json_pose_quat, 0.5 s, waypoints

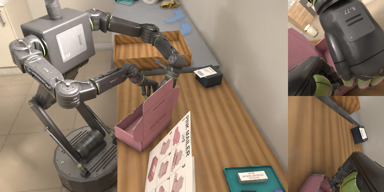R 481 107 864, 33 -11 -94, 7 99 -10, 0, tips 10 31 122, 20 37 120, 4 49 124, -13 51 121, -28 53 109. L 557 96 872, 3 6 -100, 10 99 6, 0, tips 15 -42 124, 21 -52 126, 4 -50 125, -12 -51 122, -28 -53 109. Base. Camera 1003 -679 1639, -45 64 -62, 83 56 -3
{"right": {"position": [0.481, 0.107, 0.864], "rotation": [0.168, 0.026, 0.984, -0.053], "gripper": 0.000, "thumb": [0.010, 0.031, 0.122], "index": [0.020, 0.037, 0.120], "middle": [0.004, 0.049, 0.124], "ring": [-0.013, 0.051, 0.121], "little": [-0.028, 0.053, 0.109]}, "left": {"position": [0.557, 0.096, 0.872], "rotation": [0.014, 0.052, 0.998, 0.031], "gripper": 0.000, "thumb": [0.015, -0.042, 0.124], "index": [0.021, -0.052, 0.126], "middle": [0.004, -0.050, 0.125], "ring": [-0.012, -0.051, 0.122], "little": [-0.028, -0.053, 0.109]}, "base": [0.000, 0.000, 0.000]}

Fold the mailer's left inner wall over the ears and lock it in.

{"right": {"position": [0.480, 0.101, 0.849], "rotation": [0.163, 0.027, 0.984, -0.058], "gripper": 0.001, "thumb": [0.012, 0.034, 0.122], "index": [0.024, 0.052, 0.125], "middle": [0.004, 0.049, 0.125], "ring": [-0.013, 0.051, 0.122], "little": [-0.028, 0.054, 0.109]}, "left": {"position": [0.557, 0.095, 0.858], "rotation": [0.017, 0.052, 0.998, 0.033], "thumb": [0.016, -0.046, 0.123], "index": [0.021, -0.049, 0.125], "middle": [0.004, -0.050, 0.124]}}
